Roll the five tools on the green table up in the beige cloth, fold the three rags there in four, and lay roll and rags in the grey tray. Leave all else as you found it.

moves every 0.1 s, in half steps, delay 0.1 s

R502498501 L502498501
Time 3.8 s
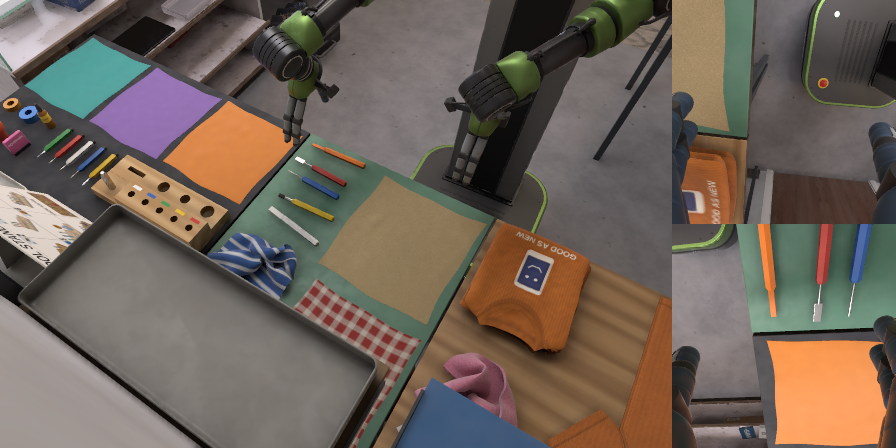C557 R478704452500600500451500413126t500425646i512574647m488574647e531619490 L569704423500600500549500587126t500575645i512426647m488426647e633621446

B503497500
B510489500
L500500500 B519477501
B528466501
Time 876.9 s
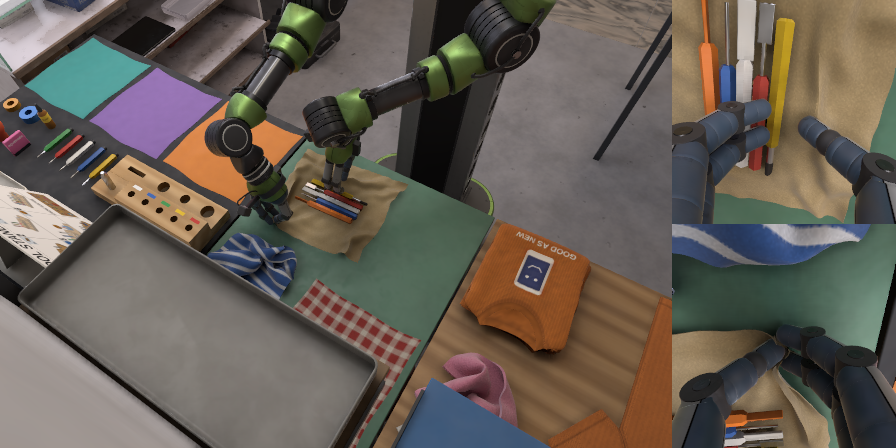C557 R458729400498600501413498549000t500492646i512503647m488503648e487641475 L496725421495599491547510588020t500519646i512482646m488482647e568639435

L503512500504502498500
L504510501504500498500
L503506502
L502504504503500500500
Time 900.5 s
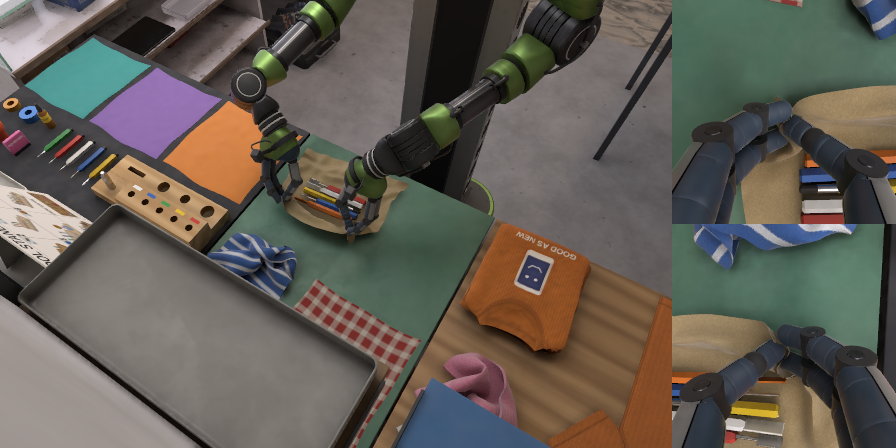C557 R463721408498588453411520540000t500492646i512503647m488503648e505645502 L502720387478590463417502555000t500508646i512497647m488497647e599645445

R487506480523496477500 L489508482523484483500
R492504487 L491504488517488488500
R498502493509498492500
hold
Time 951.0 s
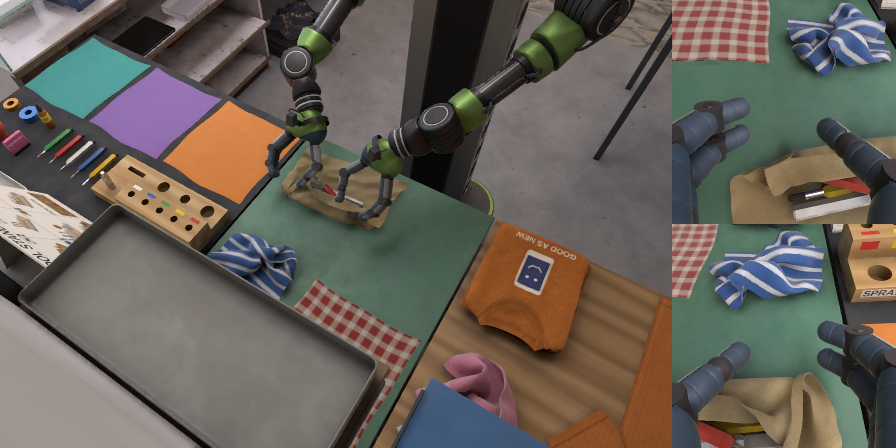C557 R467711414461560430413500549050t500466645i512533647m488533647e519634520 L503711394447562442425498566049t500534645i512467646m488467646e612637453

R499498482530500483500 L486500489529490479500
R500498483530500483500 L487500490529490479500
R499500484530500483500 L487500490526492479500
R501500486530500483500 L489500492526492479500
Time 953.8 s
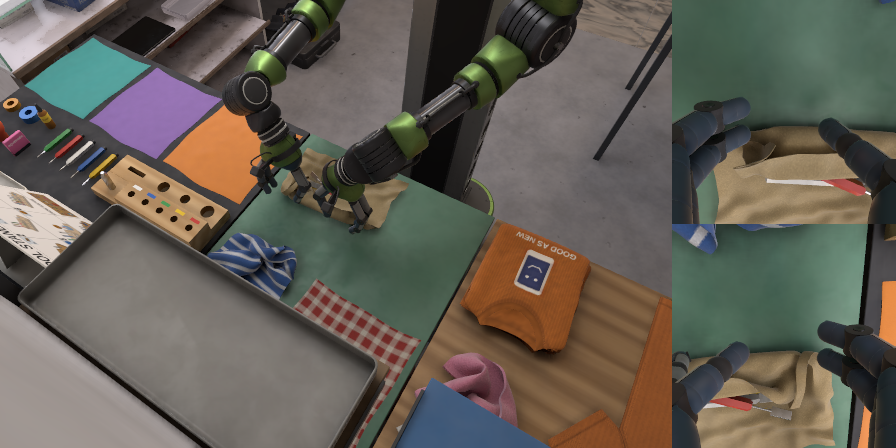C557 R465715407493599488413499549050t500465646i512533647m488533647e499639493 L497722393495599491413500549050t500535645i512467646m488467646e583637435

L511510521
L515504524
L513500525
L515496524
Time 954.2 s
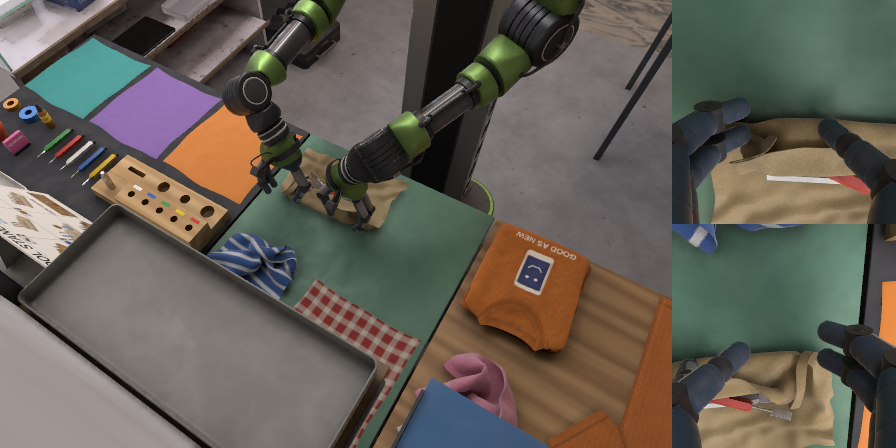C557 R465715407493599488413499549050t500466646i512533647m488533647e499639493 L499724397495599491413500549050t500535645i512467646m488467646e586638437

L517494523
L517490520
L518490519
L516490515
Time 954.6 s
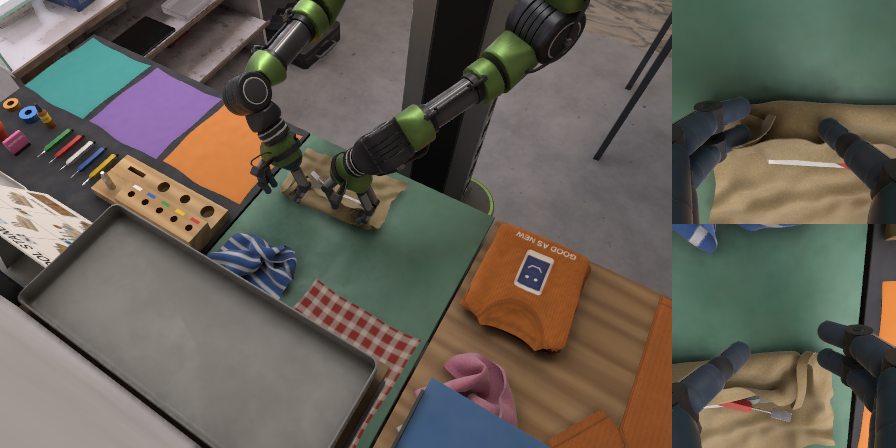C557 R465715407493599488413499549050t500466646i512533647m488533647e499639493 L501723401495599491413500549050t500535645i512467646m488467646e590638439

L515492514
L516494512
L518496513
L522498514
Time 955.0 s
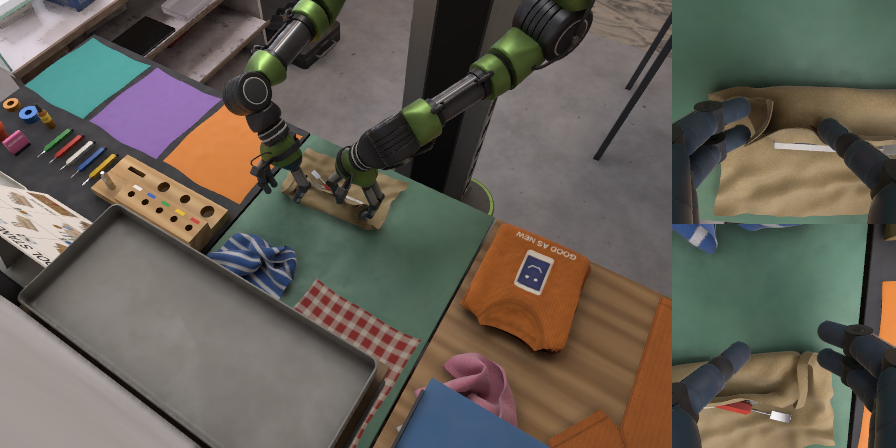C557 R465715407493599488413499549050t500466646i512533647m488533647e499639493 L504722403495599491413500549050t500535645i512467646m488467646e593639441

L525500517
L525502517
L524502515
L524502515
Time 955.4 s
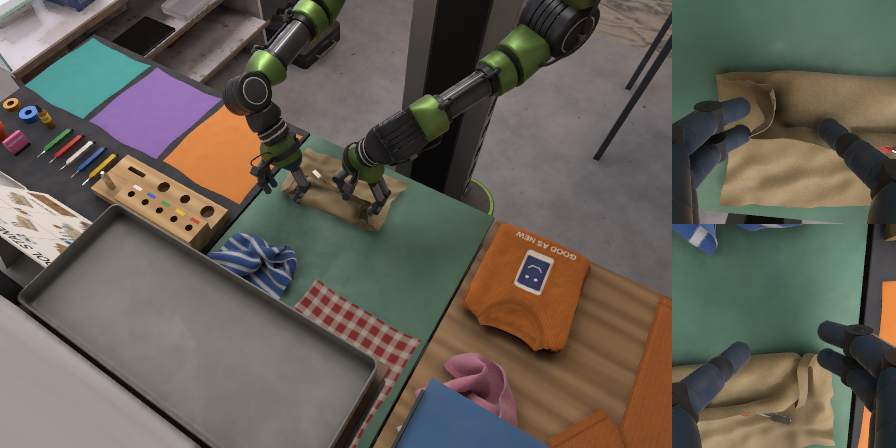C557 R465715407493599488413499549050t500466646i512533647m488533647e499639493 L507722405495599491413500549050t500535645i512467646m488467646e596639443

L521502516
L521504516
L521504516
L519502515
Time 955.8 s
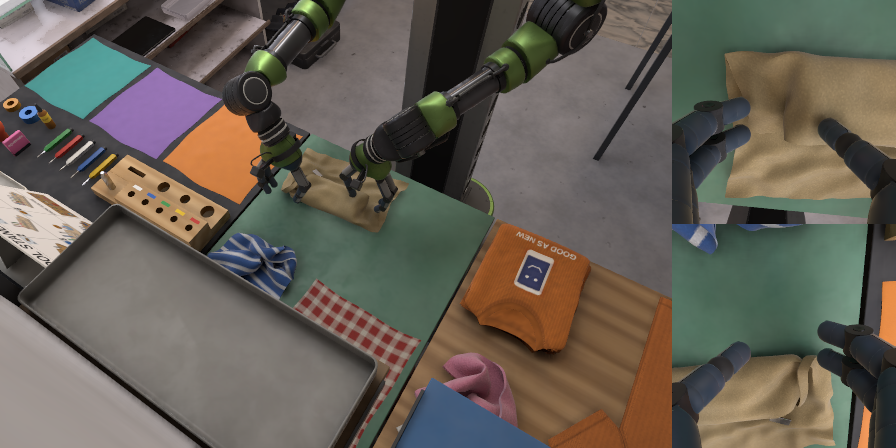C557 R465715407493599488413499549050t500466646i512533647m488533647e499639493 L511723408495599491413500549050t500535645i512467646m488467646e600639446

L514502511
hold
hold
hold
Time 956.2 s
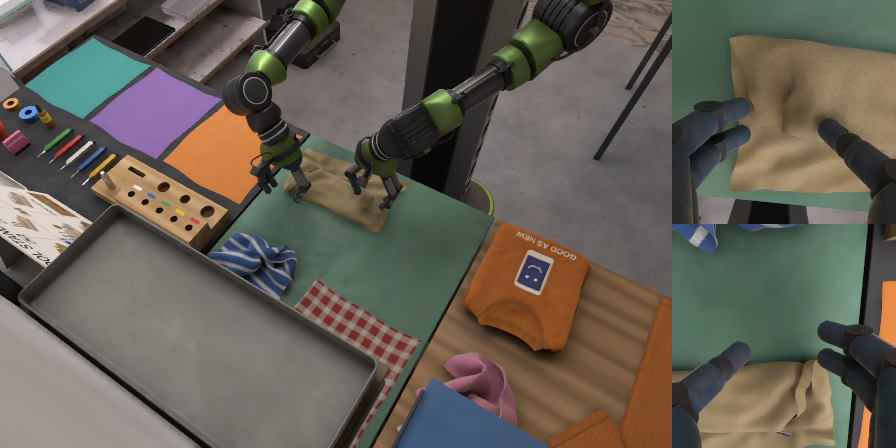C557 R465715407493599488413499549050t500466646i512533647m488533647e499639493 L513723409495599491413500549050t500535645i512467646m488467646e602639447

hold
R505498514t500505500i500495500m500495500 L502490501t500495500i500504500m500505500
R509498527 L502480501
R514498541t500505500i500495500m500495500 L502476501t500495500i500505500
R516498545t500506500i500495500m500495500 L502478504t500495500i500504500m500505500
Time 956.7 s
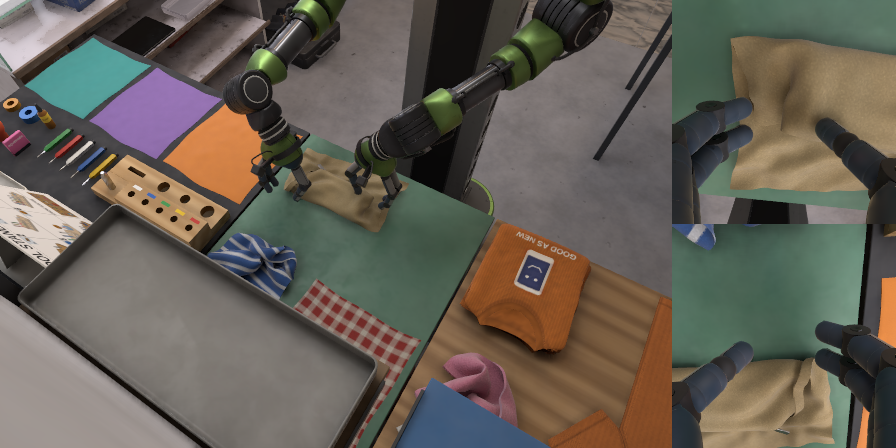C557 R466715409493599488413499549043t500470646i512530647m488529647e501639496 L513721409495599491413500549043t500531645i512470646m488471646e603639447

R520498550504500498500t500502500i500498500m500499500 L504484505501500498500t500495500i500505500m500505500
R522500554507500498500t500507498i500495499m500495499 L507490508504500495500t500496500i500504500
R524502561511500496500t500503499i500498499m500498499 L512494511505500494500t500497499
R528504566511500496500t500508498i500494499m500494499 L516494515506500492500t500499500i500502500
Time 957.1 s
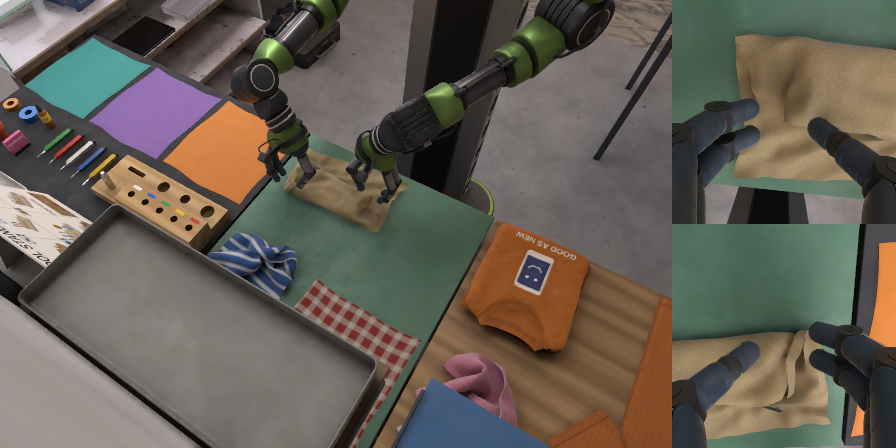C557 R469714418494599490413499549033t500475645i512525646m488525646e505639502 L514719410496600492413501549033t500526645i512475646m488476646e603639447

R531504569511500496500t500501500i500499500m500499500 L522494524506500492500t500495499i500503500m500503500
R534504571511500496500t500506498i500495499m500495499 L525496529508500493500t500501500i500499500m500499500
R534506571511500496500t500496502i500501501m500502501 L526496532506500495500t500501500i500500501m500499500
R532508567511500496500 L523498533505500494500m500499500
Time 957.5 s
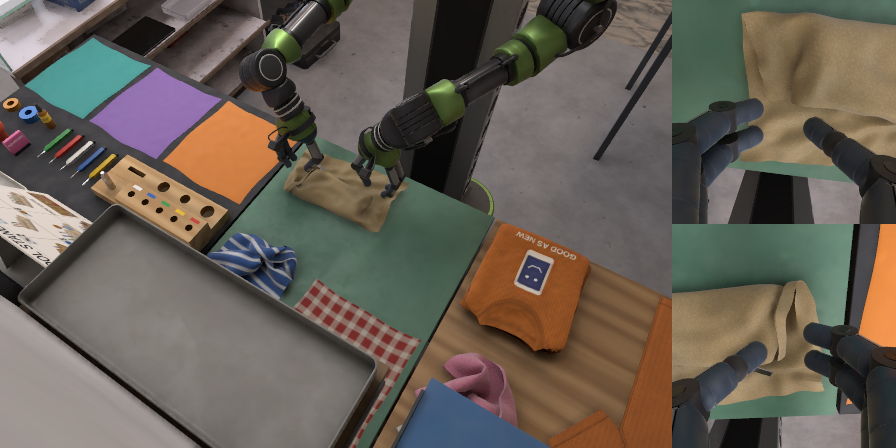C557 R474715430496600497413498549025t500480644i512522646m488522646e510638509 L517718414501600496413503549030t500524645i512476646m488477646e605638449

R530514563t500495502 L523504535504500495500
R528522559 L524514541
R529534557i500501500 L526524545i500500499
R527538551 L527530548
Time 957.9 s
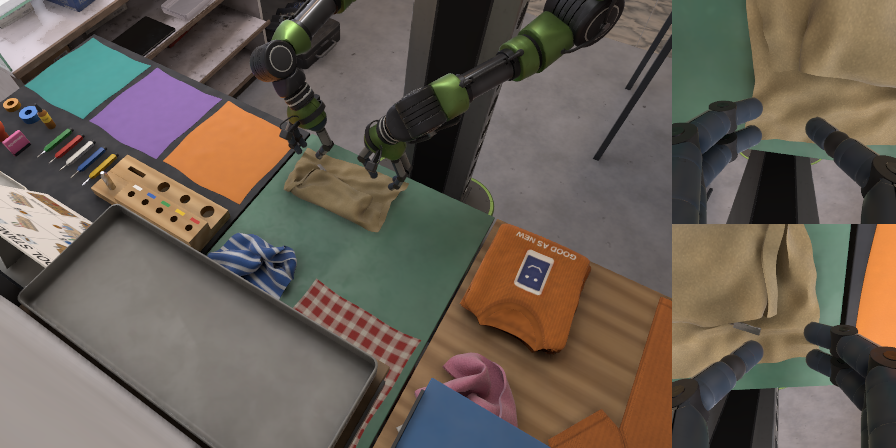C557 R479718441498600501413498549031t500475646i512523647m488524647e515636516 L521719420503600498413504549032t500525645i512476647m488476646e610638450

R519528537 L520522533
L511512518
hold
hold
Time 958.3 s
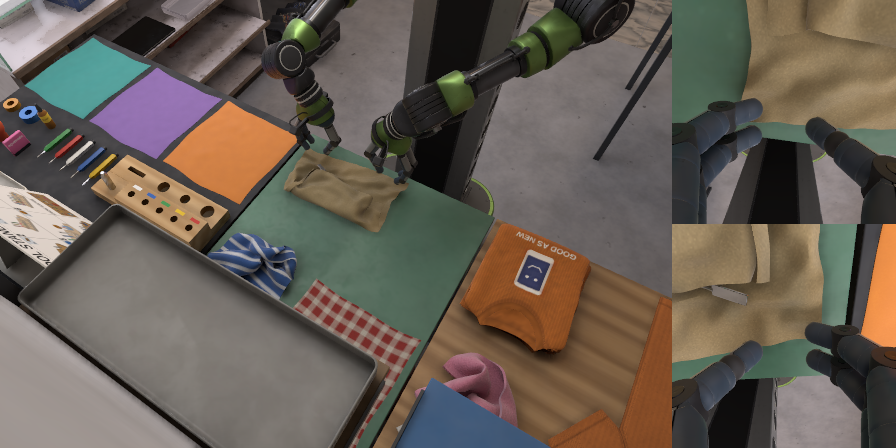C557 R482723447498600500413498549032t500475646i512524647m488524647e518635518 L525723426503600498413504549032t500525645i512476646m488476646e612638451

hold
hold
R502500501
R500506500 L502506501
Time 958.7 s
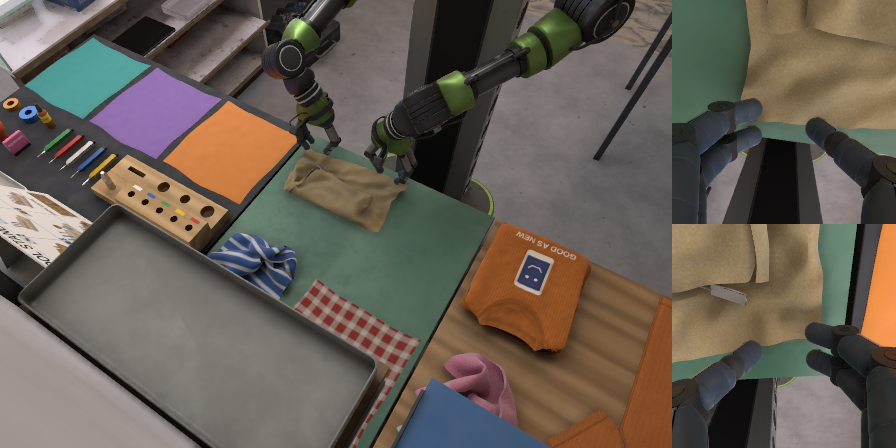C557 R482723446498600501413498549032t500475646i512524647m488524647e518635518 L524723426503600498413504549032t500525645i512476646m488476646e612638451

R498520499 L505518504
R498528499 L506528505
R498530499 L506528505
R498524499 L503524502
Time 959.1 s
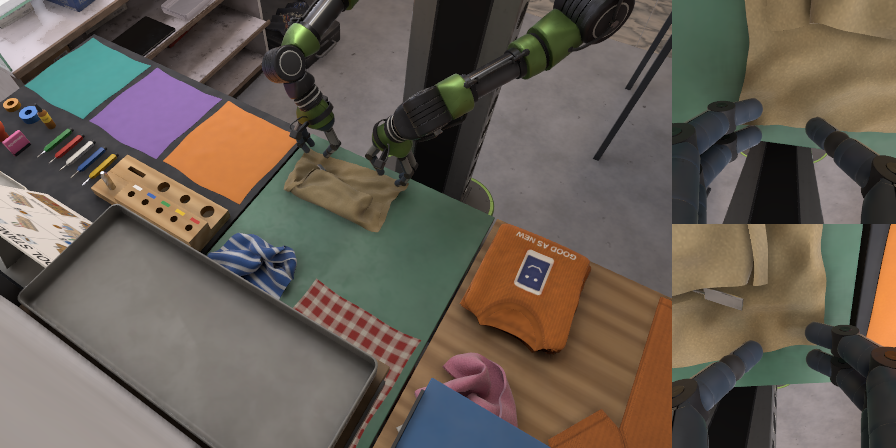C557 R482727446498600501413498549032t500475646i512524647m488524647e516636517 L525727426503600498413504549032t500525645i512476646m488476646e612638451

R500518500 L502518501
R500514500 L502514501
R502510501 L502510501
R502506501 L502506501t500495499i500504499m500504499
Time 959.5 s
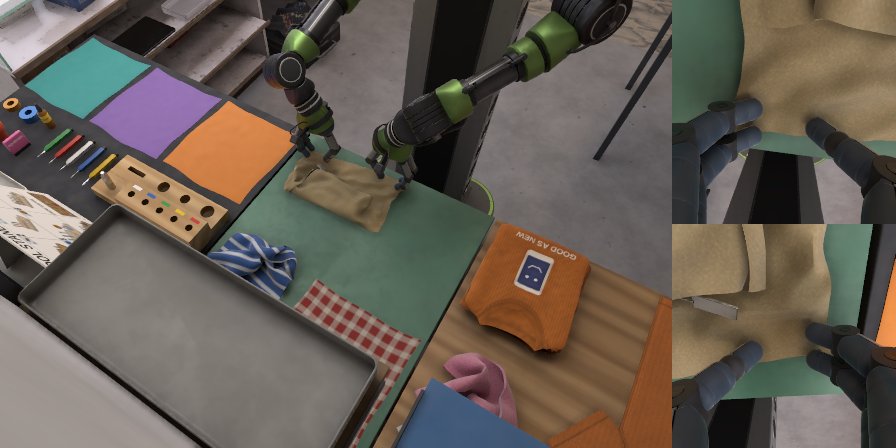C557 R482729446498600501413498549031t500475645i512524647m488524647e516636515 L525729426503600498413503549032t500525645i512476646m488476646e611638450

Lt500491497i500507498m500507498
Rt500499500 Lt500489497i500509498m500509498
Lt500494499i500505499m500506499
Lt500498500i500502500m500502500
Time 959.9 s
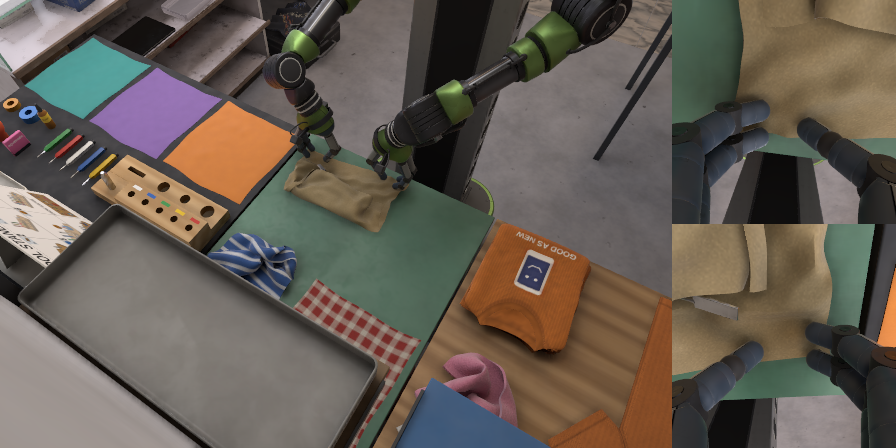C557 R482730446498600500413498549031t500476645i512524647m488524647e516636515 L525730426503600498413503549015t500516642i512483644m488484645e611638450

Lt500501502i500500501m500500501
Rt500498501 Lt500502502i500499501m500499501
Rt500504501i500495500m500495500 Lt500499500i500502500m500502500
R503504500 L499502502t500493498i500507498m500507498
Ri500495500m500495500 L498502503t500490496i500509497m500509497
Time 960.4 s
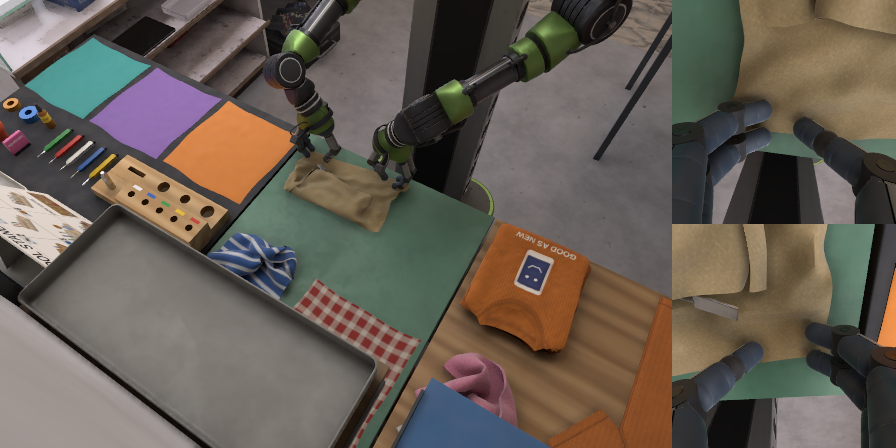C557 R482729446498600500413498549029t500477645i512522647m488522647e516636515 L525730426503600498413503549014t500515643i512484645m488484645e611638450

R503506500t500505500i500495500m500495500 L496502502i500508498m500508498
R504506501t500505500i500495500m500495500 L495500504t500494498i500506499m500506499
R504504501t500505500i500495500m500495500 Lt500496499m500504499
R504504501t500504500i500495500m500495500 L495498504t500497500i500504500m500504500
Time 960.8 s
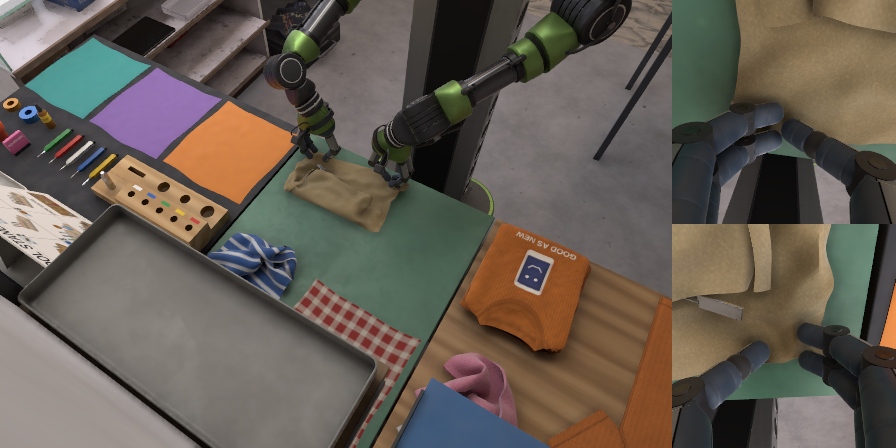C557 R482729445498600500413498549017t500482645i512517647m488516647e515636516 L525730427503600498413504549000t500506640i512492643m488493643e610638450

R506504499502500501500t500504500i500495500m500495500 L496498502t500497500
Rt500504500i500495500m500495500 L496498502t500497500i500503500m500503500
R506504499t500504501i500495500m500495500 L496500502t500506505i500498503m500498503
Rt500503501i500495500m500495500 L496500502t500505505i500498503m500499503
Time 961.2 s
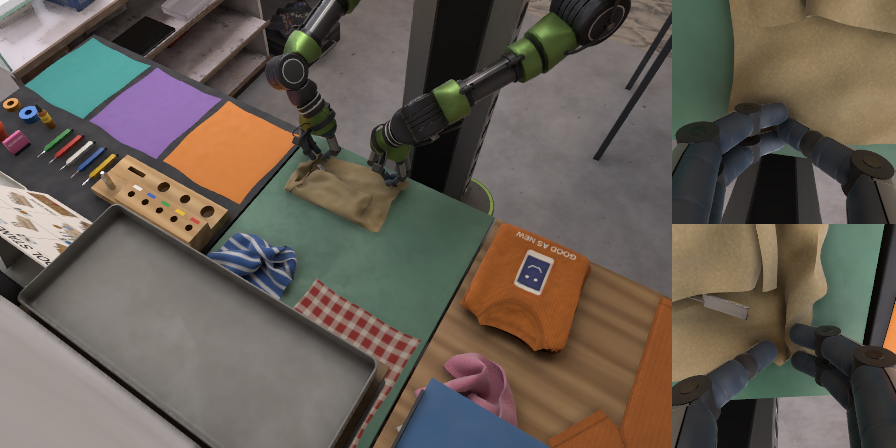C557 R483730445498600501413498549007t500487645i512511647m488511647e515636516 L524730427503600498413504549000t500504641i512494644m488495644e610638450

Rt500504501i500495500m500495500 Lt500503504i500500502m500500502
Rt500504500i500495500m500495500 Lt500499502i500502501m500502501
Rt500505500i500495500m500494500 Lt500498502i500503501m500503501
R500500500t500503500i500494500m500494500 L500500500t500497501i500504501m500504501
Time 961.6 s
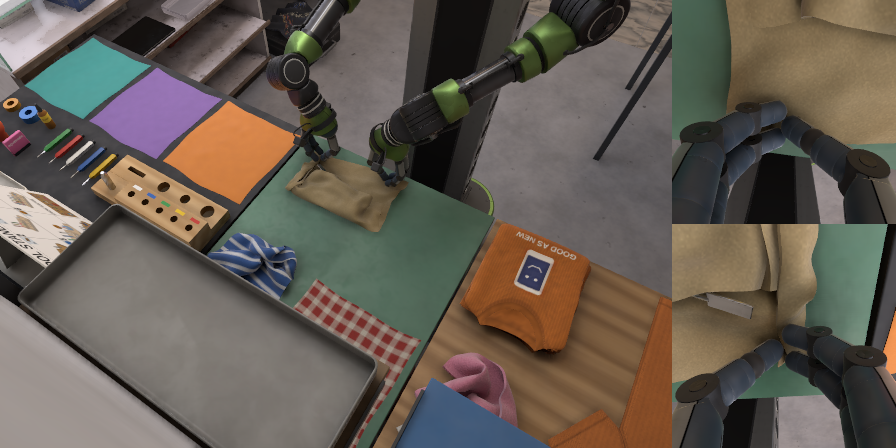C557 R484729445498600501413498549000t500491645i512506647m488507647e515636516 L523730427503600498413503549000t500506645i512494646m488495646e610638449

Rt500501500i500496499m500496499 Lt500496500i500505500m500504500
Rt500505498i500495498m500495498 Lt500498499i500502499m500502499
Rt500506498 Lt500491496i500507497m500507497
Rm500495498 Lt500486493i500511495m500511495
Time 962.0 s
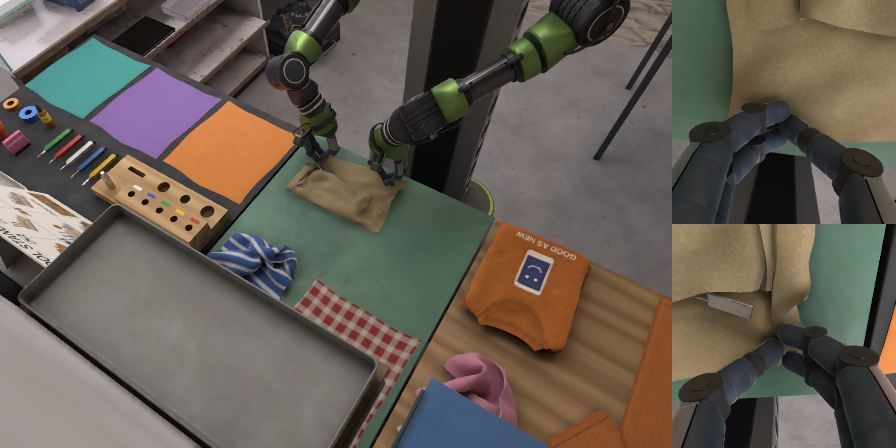C557 R483729445498600501413498549000t500492646i512504647m488505648e515636516 L523729427503600498413504549000t500505646i512496647m488496647e610638449

Rt500511495i500491496m500491496 Lt500484492i500513494m500513494
Rt500516492i500487494m500487493
Rt500516492m500486493
hold
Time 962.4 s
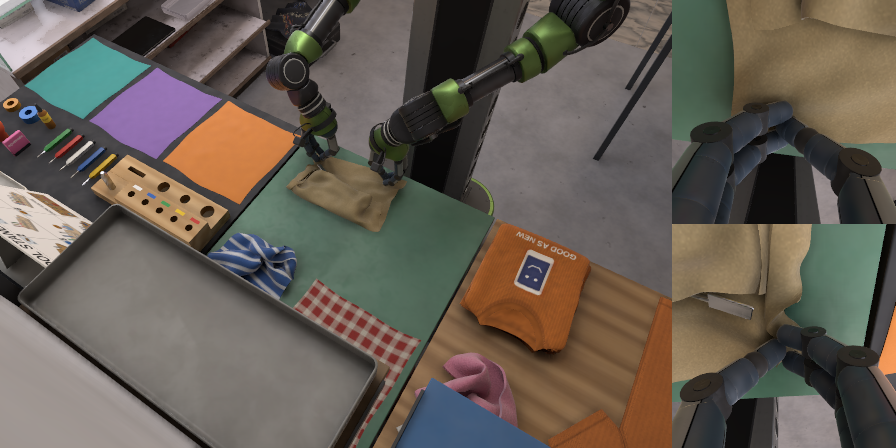C557 R483729445498600501413497549000t500493645i512503647m488505647e515636516 L523729427503600498413504549000t500503645i512498646m488498646e610638449

Ri500488494
hold
Lt500490494i500508496m500508496
L502500501t500505499i500494499m500494499
L502498501t500521501i500481500m500481500
L501496498t500524501i500475500m500475500
Lt500522501i500478501m500478501
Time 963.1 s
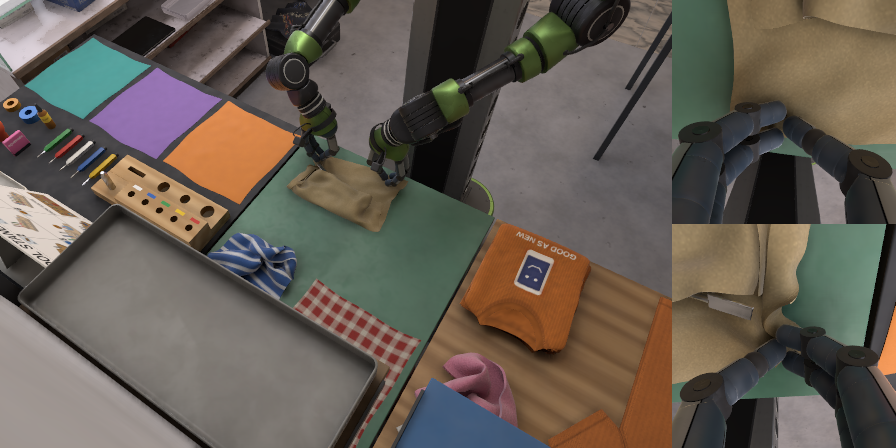C557 R483729445498600501413497549000t500493645i512503647m488505647e515636516 L524729427503600498413504549016t500518645i512484646m488484646e610638450

L501496498t500513500
L502496501t500506500
L502494501
hold
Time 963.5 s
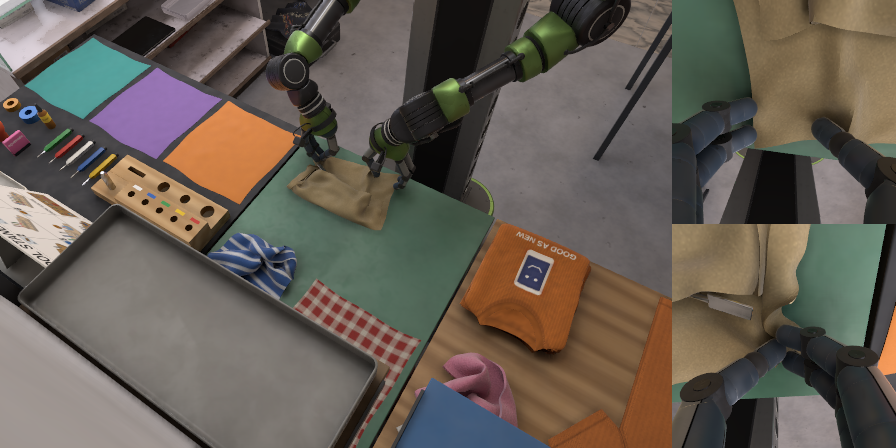C557 R483729445498600501413497549000t500493645i512503647m488505647e515636516 L524729427503600498413504549041t500530645i512471647m488472647e610638450

L500496500
L501496498
L501496498
L501496498
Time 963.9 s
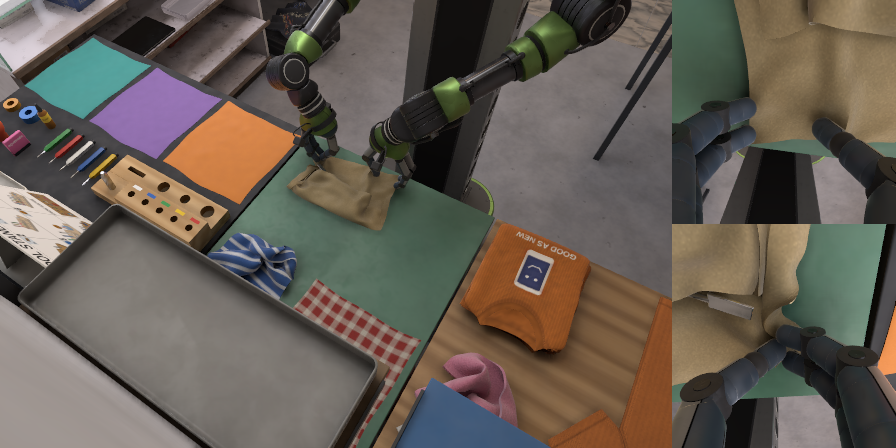C557 R483729445498600501413497549000t500493645i512503647m488505647e515636516 L524728427503600498413504549042t500530645i512471647m488471647e611638450

L500496500
L500496500
hold
hold
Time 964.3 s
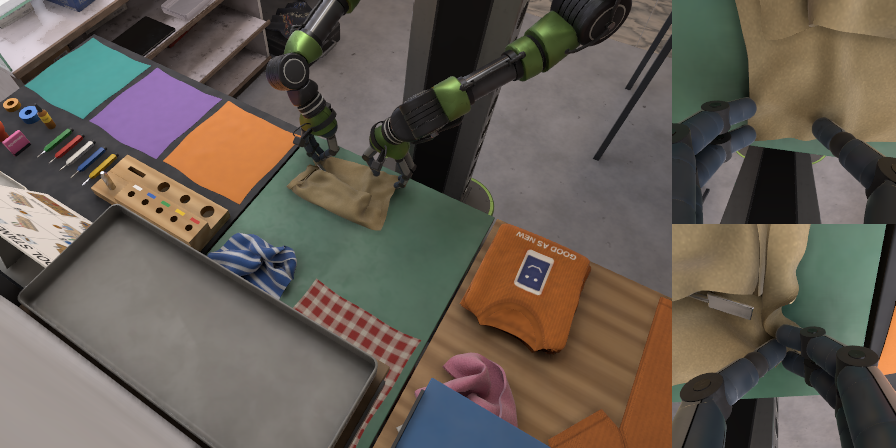C557 R483729445498600501413497549000t500493645i512503647m488505647e515636516 L524727427503600498413504549042t500530645i512471647m488471647e611638450

hold
L499502504
L497506510
L496508512
L497510510
L498510506
